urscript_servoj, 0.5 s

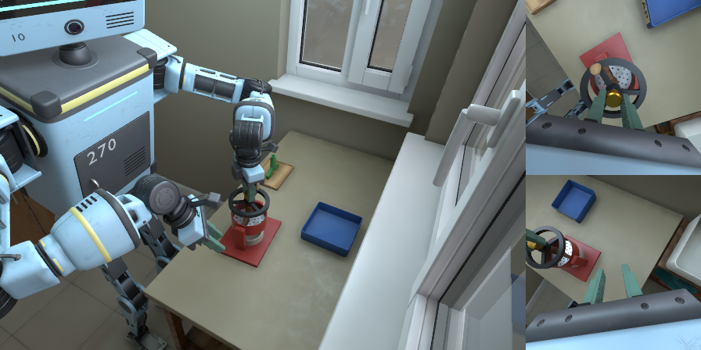R joints 94 42 -84 117 -113 66 36, 482 -91 237, 39 36 -85, 67 -74 -1, 30. L joints 85 32 -73 105 -103 100 122, 443 126 194, 0 0 -100, 79 -61 0, 27. Torso joints 495. Base. Camera 808 -501 877, -35 68 -64, 88 47 2
servoj([1.6429, 0.7292, -1.4618, 2.0335, -1.9769, 1.1601, 0.6202]) # right
rq_move(185) # right
servoj([1.4836, 0.5524, -1.2821, 1.8331, -1.8043, 1.7478, 2.1340]) # left
rq_move(193) # left
set_torso([0.495])
set_base([0.000, 0.000, 0.0000])

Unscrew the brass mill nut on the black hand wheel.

servoj([1.6417, 0.7286, -1.4626, 2.0334, -1.9778, 1.1599, 0.6211]) # right
servoj([1.4394, 0.5420, -1.2214, 1.8346, -1.8346, 1.7916, 2.8357]) # left
rq_move(255) # left
set_base([0.000, 0.000, 0.0001])
